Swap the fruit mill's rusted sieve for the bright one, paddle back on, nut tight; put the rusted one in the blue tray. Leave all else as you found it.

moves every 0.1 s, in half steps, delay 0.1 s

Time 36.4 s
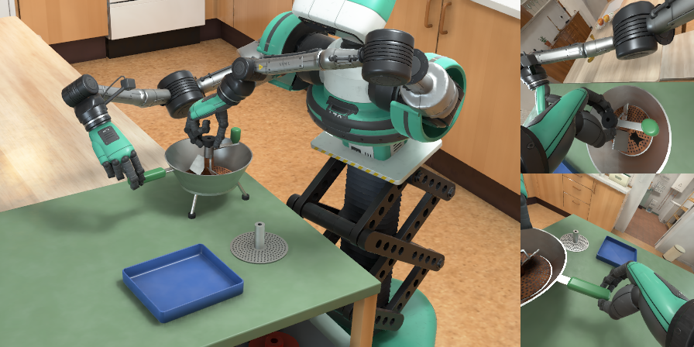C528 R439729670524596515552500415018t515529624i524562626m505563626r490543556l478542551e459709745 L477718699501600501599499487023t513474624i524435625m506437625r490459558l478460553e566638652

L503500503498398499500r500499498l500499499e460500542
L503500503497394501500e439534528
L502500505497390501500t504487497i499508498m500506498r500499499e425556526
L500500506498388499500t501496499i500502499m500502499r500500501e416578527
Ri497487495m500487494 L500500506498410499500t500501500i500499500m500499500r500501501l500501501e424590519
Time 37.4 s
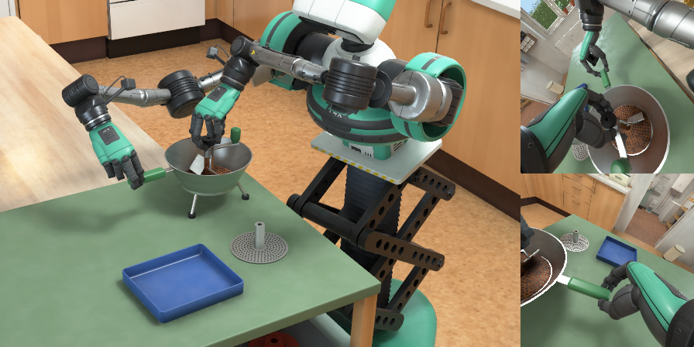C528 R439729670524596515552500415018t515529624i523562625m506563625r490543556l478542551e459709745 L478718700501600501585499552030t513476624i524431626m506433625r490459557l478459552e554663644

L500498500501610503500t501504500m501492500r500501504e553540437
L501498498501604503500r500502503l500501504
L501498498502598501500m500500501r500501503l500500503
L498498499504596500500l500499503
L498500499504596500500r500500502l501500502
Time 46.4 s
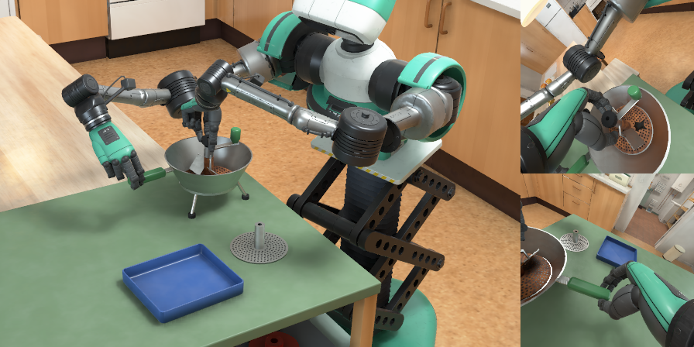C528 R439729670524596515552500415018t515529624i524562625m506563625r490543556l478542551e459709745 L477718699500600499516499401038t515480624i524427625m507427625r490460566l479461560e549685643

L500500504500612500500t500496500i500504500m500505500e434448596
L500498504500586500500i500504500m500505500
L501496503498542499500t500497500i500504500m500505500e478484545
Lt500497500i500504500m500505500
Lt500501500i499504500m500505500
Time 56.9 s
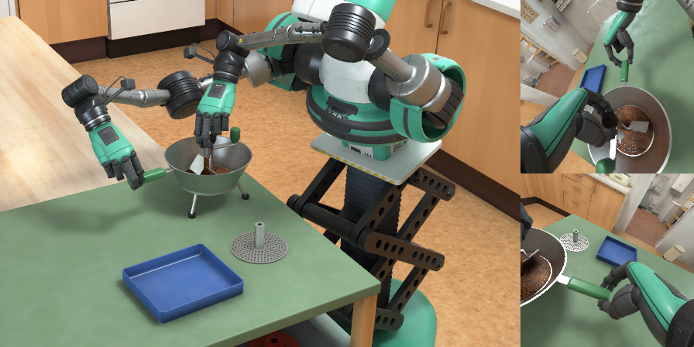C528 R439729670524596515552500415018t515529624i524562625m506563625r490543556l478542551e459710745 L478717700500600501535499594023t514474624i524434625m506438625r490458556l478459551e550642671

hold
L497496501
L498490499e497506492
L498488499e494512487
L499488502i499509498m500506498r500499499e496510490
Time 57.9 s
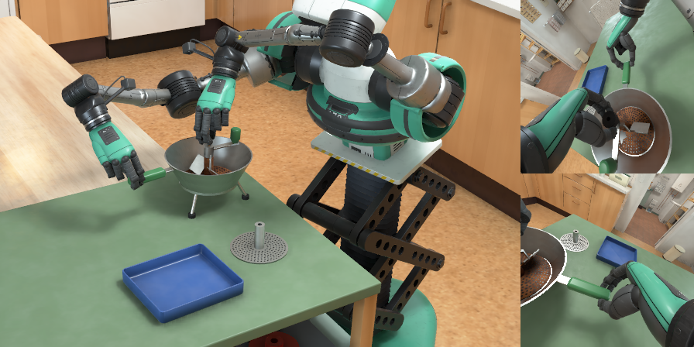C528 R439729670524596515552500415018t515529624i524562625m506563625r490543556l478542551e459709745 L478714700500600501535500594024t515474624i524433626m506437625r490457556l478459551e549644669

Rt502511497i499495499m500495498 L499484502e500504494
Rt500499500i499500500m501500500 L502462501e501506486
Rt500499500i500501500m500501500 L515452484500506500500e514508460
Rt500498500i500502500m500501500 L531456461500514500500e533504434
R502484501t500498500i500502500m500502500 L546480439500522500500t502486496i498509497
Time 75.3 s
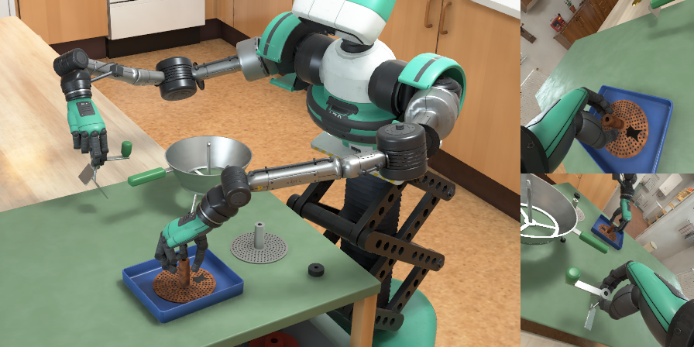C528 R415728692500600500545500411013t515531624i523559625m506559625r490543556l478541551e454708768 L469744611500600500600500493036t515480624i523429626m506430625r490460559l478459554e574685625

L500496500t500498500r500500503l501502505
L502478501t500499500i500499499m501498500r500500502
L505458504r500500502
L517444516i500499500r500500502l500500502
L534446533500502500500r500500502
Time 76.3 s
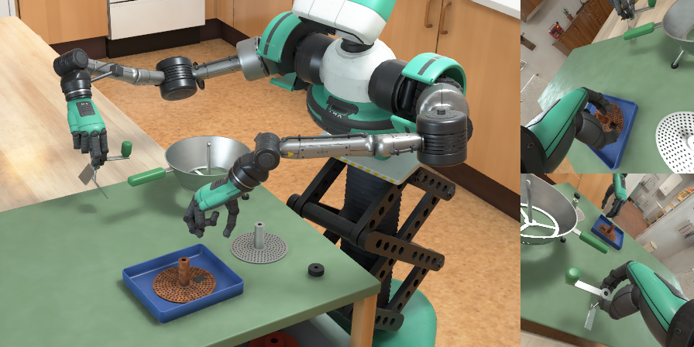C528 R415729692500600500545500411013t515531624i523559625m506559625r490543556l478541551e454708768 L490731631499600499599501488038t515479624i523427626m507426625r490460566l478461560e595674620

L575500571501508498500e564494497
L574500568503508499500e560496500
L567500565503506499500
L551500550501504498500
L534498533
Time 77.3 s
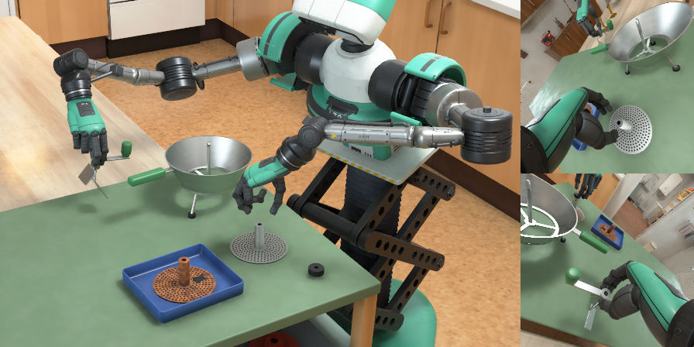C528 R415728692500600500545500411013t515531624i523559625m506559625r490543556l478541551e454708768 L508731648500600500598500482038t515479624i523427626m507426625r490460566l478461560e612673621

hold
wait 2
L497516501t500496500i500506500m500504500
Rt501519494i498487495 L495532502
L495542502t500496500i500506500m500504500
L496544500t500496500i500506500m500504500e488510497
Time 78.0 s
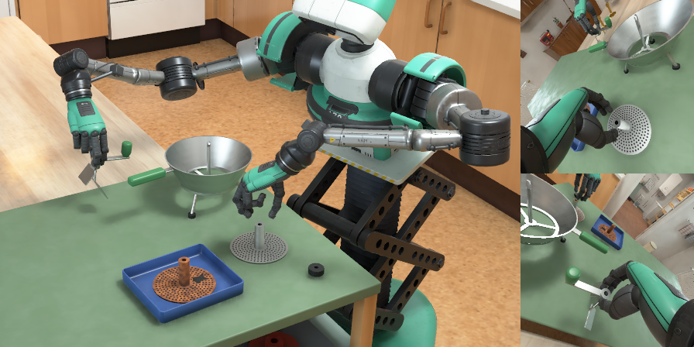C528 R415728692500600500545500411013t515531624i524559625m506559625r490543556l478541551e454708768 L507736648500600500598500483030t515476624i523432626m507430625r490460566l478461560e611676620

L500540500i500506500m500504500e494508498
L502530501t500496500i500506499m500504500e496508499
L502518501t500496500i500506499m500504500
Lt500496500i500505500m500504500
Lt500501500i500499500m500505500
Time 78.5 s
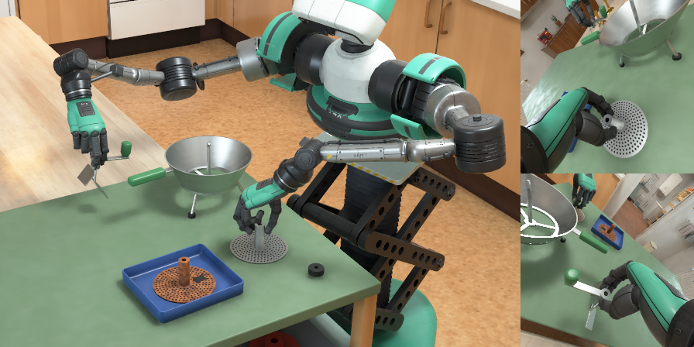C528 R415728692500600500545500411013t515531624i524558625m506559625r490543556l478541551e454709768 L507744648500600500598500482019t515472624i524440625m507436625r490460566l478461560e609677620

Lm500505500
Lm500505501
Lm500505500
Lt500496499i500501500m499501499
Lt500491498i500503499m499502498r500500498l501500498
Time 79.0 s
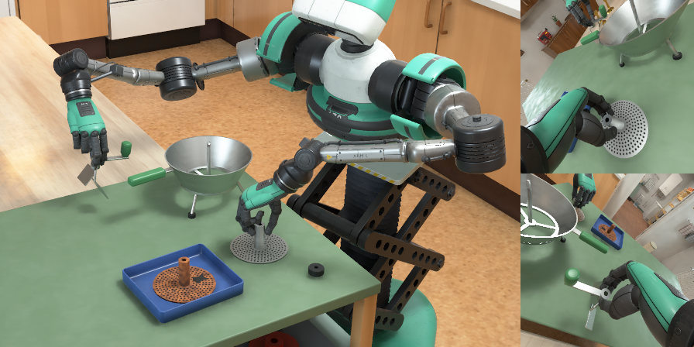C528 R415728692500600500545500411013t515531624i524558625m506559625r490543556l478541551e454709768 L507744648500600500598500482018t515474624i524439625m507442626r490460566l478461560e609677620

L500494500t500490498r500500497
L499476502i499504499m500502499l501500497
L498456506500502500500t501492498i499506498m500503498r500500497
L492436514502506501500t501491498i499508498m500504498r500500497l501500497
L487418523500510500500t501490497r500500497
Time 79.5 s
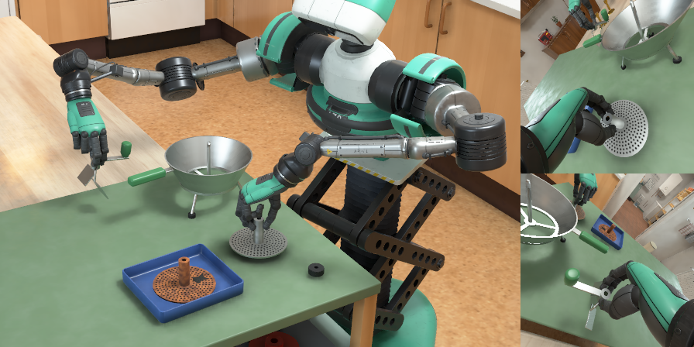C528 R415728692500600500545500411013t515531624i524558625m506559625r490543556l478541551e454709768 L506738649500600500598500481014t515469624i524439625m506443624r490460562l479461557e610675620

L480410533500516500500t502488497i498508498r500500497l500500498e476464506
L477408540500518500500t502486496i498509497m500503499r500499497l500500498e469460507
L473410547500518500500l500500498e462464509
L470414553500520500500t502485495i498512496m500505498r500499498l500499498e455466510
L465424561500520500500e445468513
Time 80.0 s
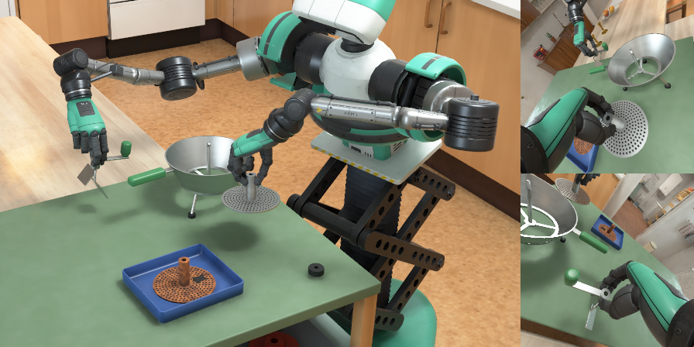C528 R415728692500600500545500411013t515531624i524558625m506559625r490543556l478541551e455708768 L500714659500600500594500467012t515468624i524439625m506444624r490460558l479461553e601665622

L459434570502520501500e432470518
L455448579502520501500t502485496m500504499r499499499l500499499e428470523
L453460585500518500500
L452472588500518500500
Rt503519494m500494498 L451482590502518501500r500498499l500499499
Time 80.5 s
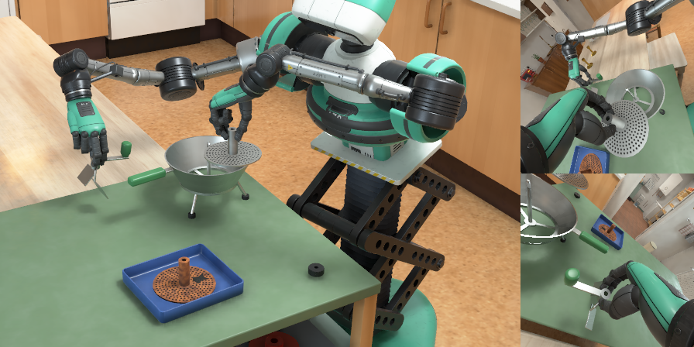C528 R415728692500600500545500411013t515531624i524558625m506559625r490543556l478541551e454709768 L488699680500600500587500450012t515468624i524439625m506444624r490459556l478459552e580658629

L451494586502518501500e424492539
L456502577499516502500
L472512553499512502500
L487522527
L494518509
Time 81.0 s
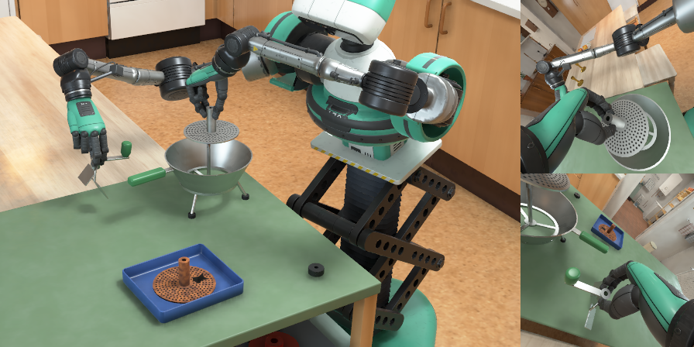C528 R415729692500600500545500411013t515531624i524558625m506559625r490543556l478541551e454708768 L478700699501600500578499438012t515468624i524439625m506444625r490457556l478458551e565658637

hold
hold
hold
hold
L500500500
Li497513495m500503499
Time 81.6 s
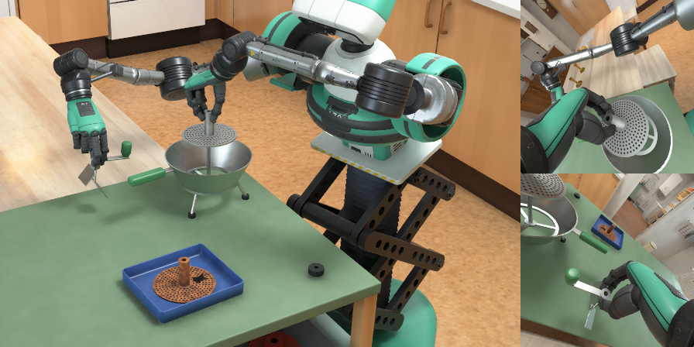C528 R415728692500600500545500411013t515531624i524558625m506559625r490543556l478541551e454708768 L477702700500600500579500438012t515468624i524439625m506444625r490457556l478458551e565659637

hold
hold
L502502501
L501508498500502500500
L499510497
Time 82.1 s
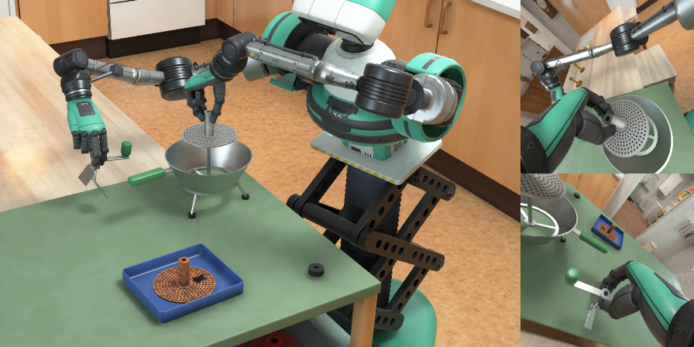C528 R415728692500600500545500411013t515531624i524558625m506559625r490543556l478541551e454708768 L477703700500600500578500438012t515469624i523439625m506444625r490457556l478458551e565659637

L499510497
L501508498
L501508498
L500510500
L502510501
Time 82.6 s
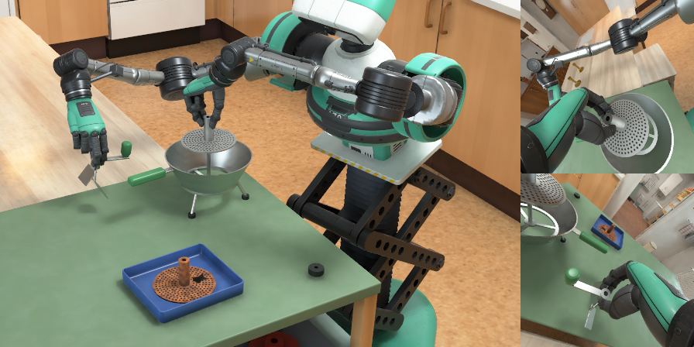C528 R415728692500600500545500411013t515531624i524558625m506559625r490543556l478541551e454708768 L477706699500600500578500437012t515469624i523439625m506444625r490457556l478458551e564661636

L502510501
L502510501
hold
hold
hold
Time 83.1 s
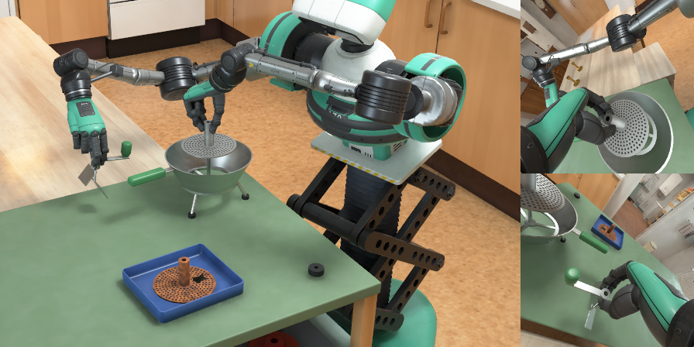C528 R415728692500600500545500411013t515531624i524558625m506559625r490543556l478541551e454708768 L477708699500600500578500437012t515469624i523439625m506444625r490457556l478458551e564662636

L500516500m500502499e500500500
L500534500e498504499
L502544501
L500546500
L500548500
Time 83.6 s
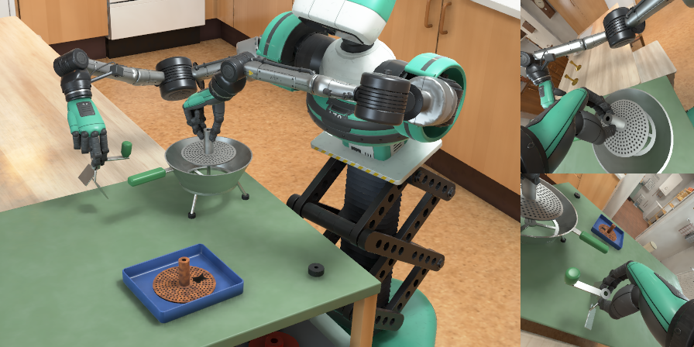C528 R415729692500600500545500411013t515531624i524558625m506559625r490543556l478541551e454709768 L477716699500600500578500437012t515469624i523439625m506444625r490457556l478458551e564664635

L502548501
L502546501
L500540500e496512499
L500530500e498506499
L500516500t502488497i499510497m500501500e501504498
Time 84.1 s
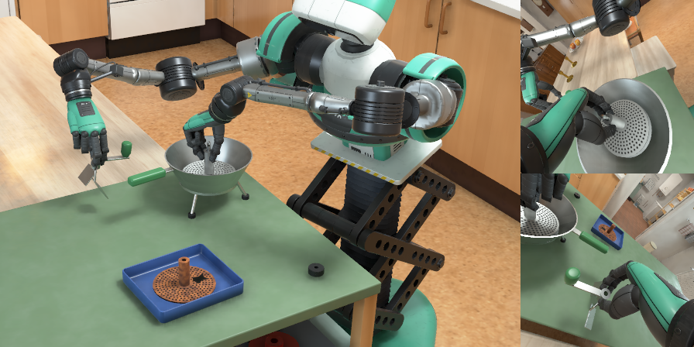C528 R415728692500600500545500411013t515531624i524558625m506559625r490543556l478541551e454708768 L477728699500600500578500437012t515469624i523439625m506444625r490457556l478458551e562668635

L500510500t500496499i500503499e500500500
Ri497486495 Lt500501500i500499500m500499500e500500500
L502502501t500501500i499499500m500498500
Lt500502500i499498500m500497500
Lt500502500i500498500m500497500
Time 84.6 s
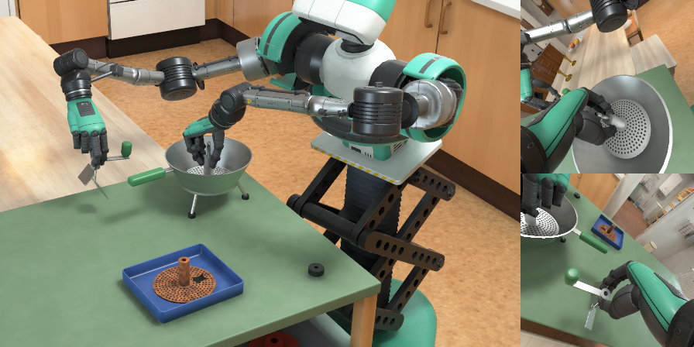C528 R415728692500600500545500411013t515530624i524558625m506559625r490543556l478541551e454709768 L477731699500600500578500437016t515471624i523437626m506443625r490457556l478458551e562669635

Lt500505500i500494500m500493500r500501501l500501501
Lt500508500i500491500m500487500r500501502
Lt500506500i500493500r500502506l501502505
R502494501 L500494500t500499500i501500500m500497501r500501504l501501503
R508474501501498498500 L500474500t500503500i501497500m500496501r500503504l501501506
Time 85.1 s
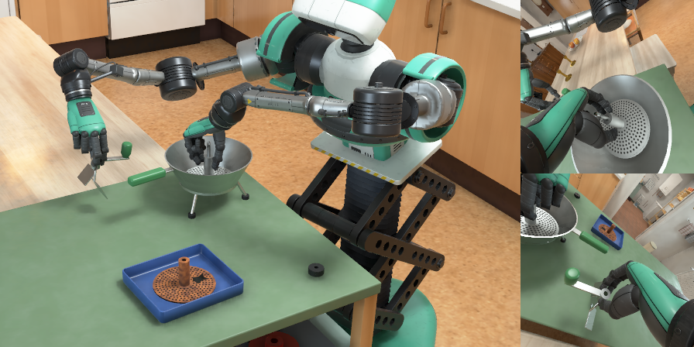C528 R415728692500600500545500411013t515530624i524558625m506559625r490543556l478541551e454708768 L477731699500600500578500437034t515478624i523428626m506429625r490459560l478460554e562669635

R516450502501498496500 L500448500t500507500i500493500m500492500r500501505
R525424503501498496500 L500426500l500501504
R535408505502498494500 L504416495500498500500r500499503l500500502e512470503
R551406507500498494500e493468501 L516422481500494500500e530464495
R566416507500498494500e494468519 L533436461500488500500r500500501e550470483
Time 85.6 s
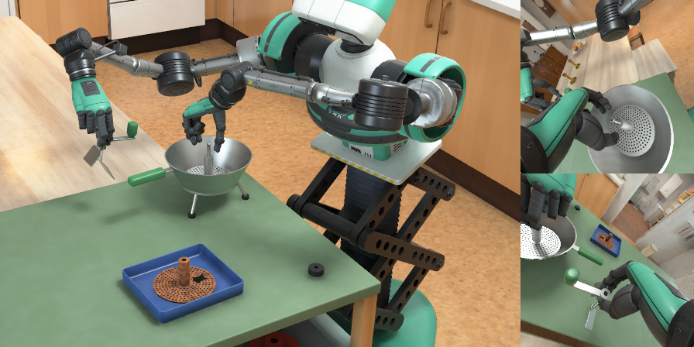C528 R421711693503600501547500412013t515530624i524558625m506559625r490543556l478541551e453702767 L477714698500600500579500438048t514484624i523422626m506422625r490460565l478461559e566662634

R582430511503498493500e495476528 L550464440500482500500e571480468
R592448511503498493500e497484535 L563494424500478500500e586492463
R599460511503498493500e500492537 L566516416501474498500e594502464
R603468513503498493500 L565526418501474498500e594508469
R606476514501498492500 L566534421500474500500e592518474
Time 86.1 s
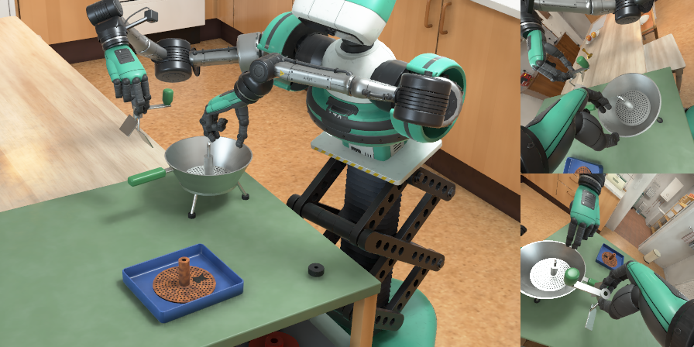C528 R445695696508600503549499413013t515530624i524558625m506559625r490543556l478541551e452698775 L492710680499600501589501455048t515485624i523422626m506421625r490460566l478461560e589660625

R607484513501498492500 L566538421498474499500e592522481
R607492513501498492500 L564540420499474497500e594524486
R601506512503498493500 L562540419501474498500e587530494
R581526509503500493500 L562538421499476497500e587532498
R555548507 L565538423499476497500e587536504
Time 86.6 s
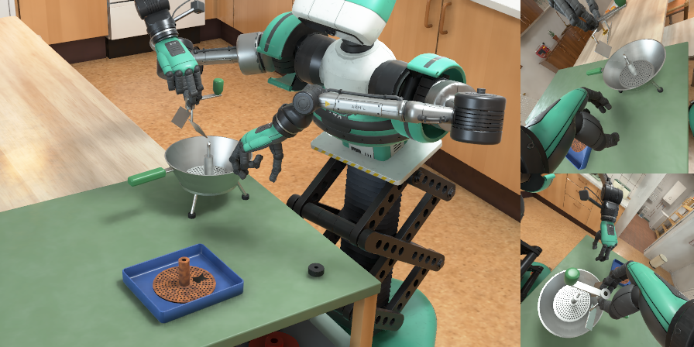C528 R473694700513599505550498413013t515530624i524558625m506559625r490543556l478541551e453701781 L509720658499600501598501478048t515485624i523422626m506421625r490460566l478461560e615668622

R526556504500500496500 L563538422498474499500e586538511
R508552501 L563538422498474499500e582540516
R500546500e510522517 L564540420498474499500e577542522
R500536500e508518507 L562540419500474500500e573540527
R501522498 L560540425501476498500
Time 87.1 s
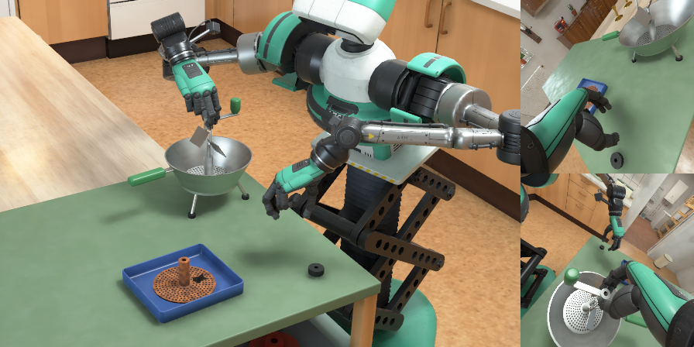C528 R478708700515599505550497413013t515530624i524558625m506559625r490543556l478541551e456706788 L527731636499600500600501503048t515485624i523422626m506421625r490460566l478461560e637679627

R500506500 L552540435499478497500
L534540458498486499500
R499500502 L516536483
L504522495
L501508498
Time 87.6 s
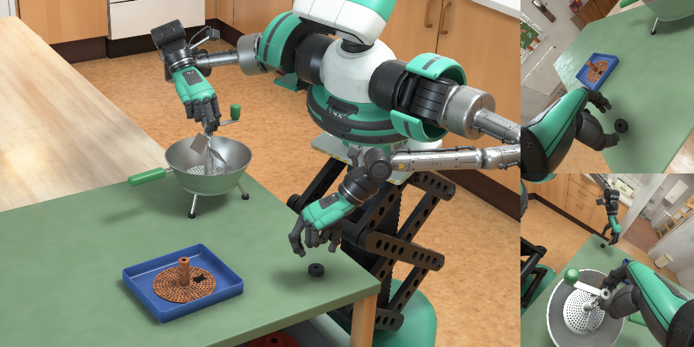C528 R478710700515599505550497413013t515530624i524558625m506559625r490543556l478541551e457706789 L537742624499600500599500516048t515485624i523422626m506421625r490460566l478461560e645685631

hold
L500500500500498500500
hold
hold
hold
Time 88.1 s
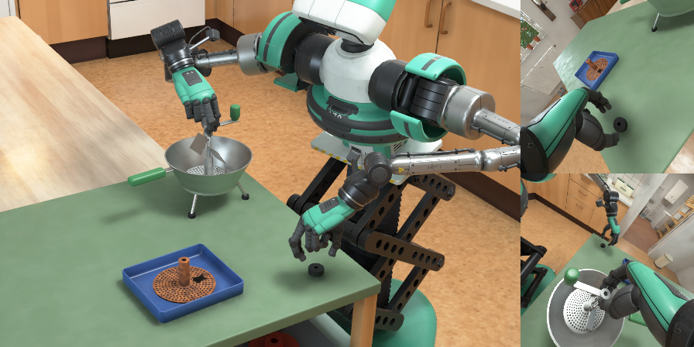C528 R478710700515599505550497413013t515530624i524558625m506559625r490543556l478541551e456706789 L537742623500600500599500517048t515485624i523422626m506421625r490460566l478461560e645685631

R503500499
R503506499502498501500
R502510501
R500510500
R500510500503500499500
R502510501
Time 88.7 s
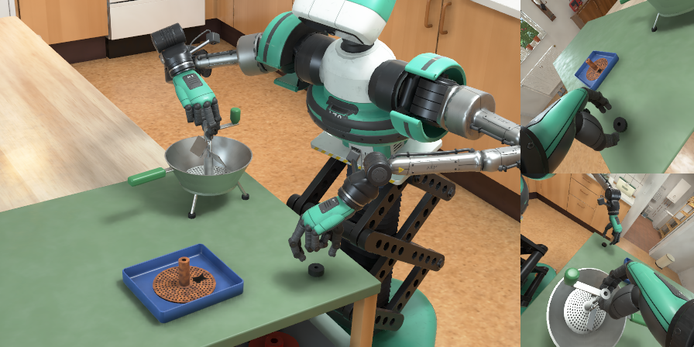C528 R479712700515599507551498414013t515530624i524558625m506559625r490543556l478541551e457707788 L537742624500600500599500517048t515485624i523422626m506421625r490460566l478461560e645685631

R503510499
R502510501
R500510500
R500510500
R500510500
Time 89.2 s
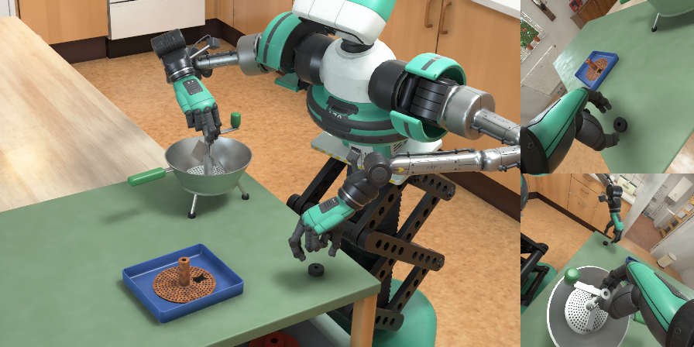C528 R479715700516599507551498414013t515530624i524558625m506559625r490543556l478541551e457708789 L537742623500600500599500517048t515485624i523422626m506421625r490460566l478461560e645685631

hold
hold
hold
R500508500
R500518500
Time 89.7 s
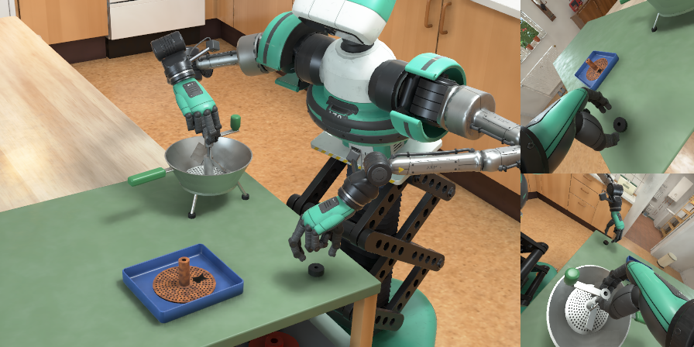C528 R479717700515599507551498414013t515530624i524558625m506559625r490543556l478541551e458708790 L537742623500600500599500517048t515485624i523422626m506421625r490460566l478461560e645685631

R502524501
R501522503502500501500
R500518500
R500516500t501515496i498490496m500496499
R500512500t500505499i499496499m500499500
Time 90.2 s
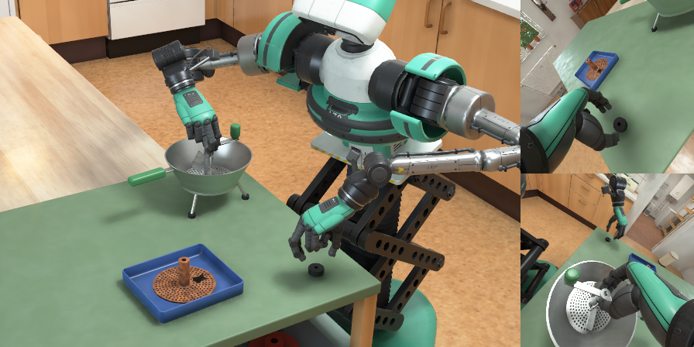C528 R479723700515599508551499414013t515530624i524558625m506559626r490543556l478541551e459709792 L537742623500600500599500517048t515485624i523422626m506421625r490460566l478461560e645685631

Rt500499500i500501500m500501500
R500502500t500499500i500502500m500501500
Rt500499500i500502500m500502500
Rt500498500i500502500m500502500
Rt500495500i500507500m500508500r500499501l500499501
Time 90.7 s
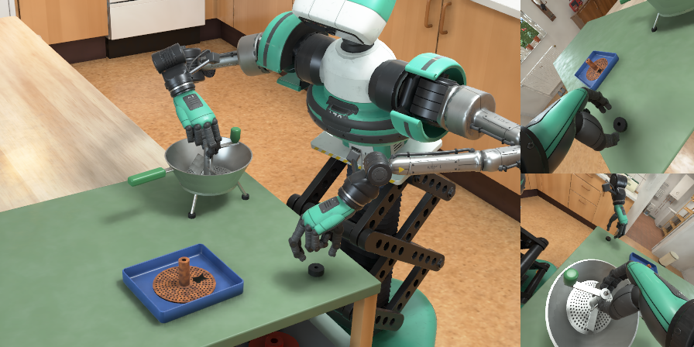C528 R479724700515599508551499414018t515527624i524561626m506561626r490543556l478541551e459710792 L537742623500600500599500517048t515485624i523422626m506421625r490460566l478461560e645685631

Rt500491500i500512500m500515500r500499502l501498503
Rt500494500i500510500m500515499r500498506l500498505
Rt500498500m500512499r500499504
R502498501i500501500m500503500r500497504 Lt500498500i500502500m500501500
R502480501t500496500i500505500m500502501r500498504l501500502 L501508503t500495500i500505500m500505500
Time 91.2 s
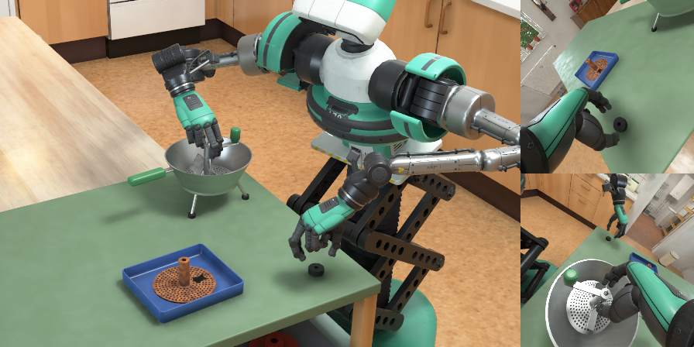C528 R479724700515599508551499414039t515521624i524572626m506578625r490541561l478539556e459710792 L537742623500600500599500517048t515485624i523422626m506422625r490460566l478461560e645685631

R500456500m500500501 L503522503t500495500i500505500
R500434500l501500502 L503534503t500495500i500506500m500505500
R500420500r500501501l500500502 L503538503t500496500i500506500m500505500
R478438485501498498500r500501501 L501536503t500496500i500506500m500505500
R452468464501496496500r500501501 L502528501t500496500i500506500m500505500
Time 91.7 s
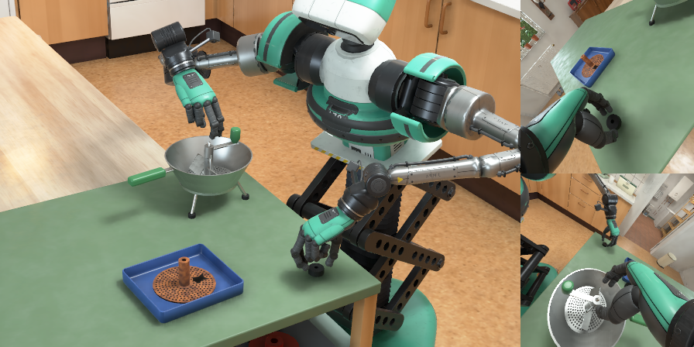C528 R477708699515598508551499414046t514517624i524577626m506578626r490540565l479539559e455707784 L537751624500600500599500516032t515478625i523431626m506430625r490460566l478461560e644686631

R428496448504494495500 L500516500t500495500i500506500m500505500
R419512439504494495500 Lt500495500i500506500m500505500
R416524436504494495500 Lt500500499i500501500m500505500
R415530438504492495500 Lt501493498i500503498m500501499
R417534439503492497500 L500502500t501486497i499506498m500504498r500500497l501500498
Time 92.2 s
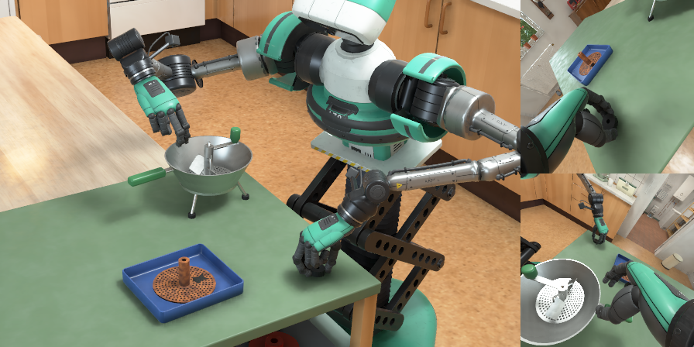C528 R456711683521597513556499417046t515517624i524577626m506578626r490540566l479539559e454706763 L537753624500600500599500516026t515476624i524436626m506435626r490460566l478461560e644686631

R422534441503494497500 Lt501484497i499507498
R439528454503496499500 Lt501487497r500500497l501500497
R457520468502498501500 Lt501486497i499508498m500506498r500500497
R476512484 Lt502485496r500500497l500500498
R490504494 Lt502484495i499509497m500507497r500500497l500500498
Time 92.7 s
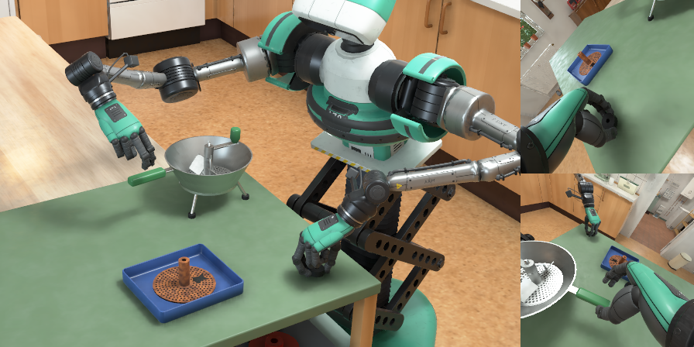C528 R442717673523596517559500420046t515517624i524577626m506578626r490540566l479539559e456700747 L537753624500600500599500516024t515474624i524436626m506434625r490460561l479460556e644686631

R496502499499500502500 Lr500500497l500500498
Lt502483495l500499498
R500500500 Lt502483496r500499497l500499498
hold
Ll500499498
hold
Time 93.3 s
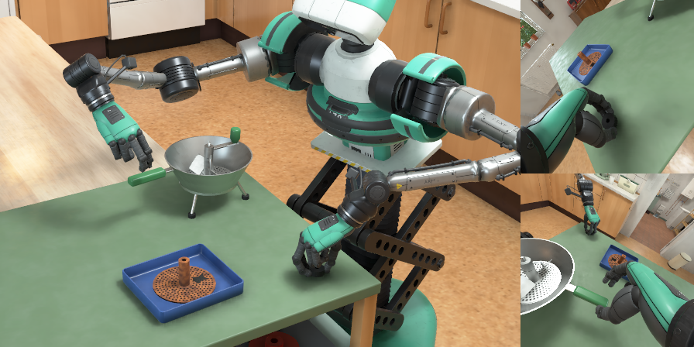C528 R441718672522596516559500420046t515517624i524577626m506578626r490540566l479539559e456700747 L537753624500600500599500517024t515474624i524436625m507434625r490459557l478459552e644686631

Lr499499499
hold
hold
L499500497r500498499
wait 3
R500514500t500505500i500494500m500495500 L499480504t502482495i498510497m499508497
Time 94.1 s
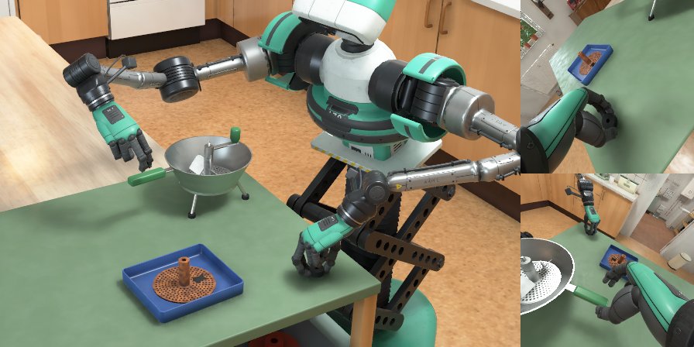C528 R441718672522596516559500420046t515517624i524577626m506578626r490540566l479539559e456700747 L537753624500600500599500516024t515474624i524436625m507434625r490457556l478459551e643686630

R500528500 L494458509t502481494
R499538502t500505500i500494500m500494500 L481446525500496500500t502480494
R499540502t500504500i500494500m500494500e500514511 L465444544500492500500e468472483
R499538502t500504500i500494500m500494500e499512508 L453448559499488497500
R500528500t500504500i500493500m500494500e500510504 L447452569499486497500
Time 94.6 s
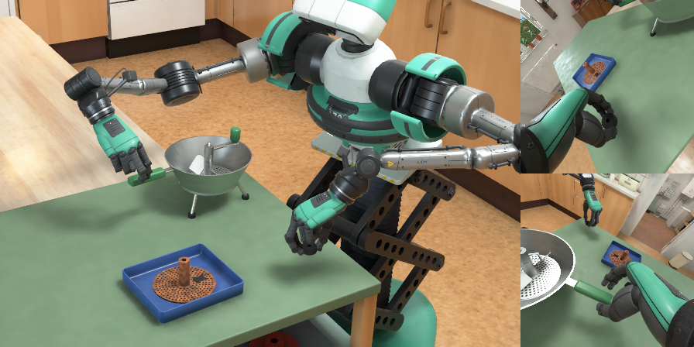C528 R441727672522596517559500420030t515523624i524567626m506569626r490540566l479539559e456704749 L530740633500600500598500522023t515473624i524436625m506434625r490457556l478459551e637681627

R500516500t500505500i500493500m500494500 L445454573500486500500
Rt500505500i500493500m500494500 L443452572500486500500
Rt500505500i499499499m500497500 L443454572500486500500
Rt500501500i499496499m500498499 L443454572500486500500e402446493
Rt501508498i499493498m500495498r500500499 L443452572500486500500e400444503
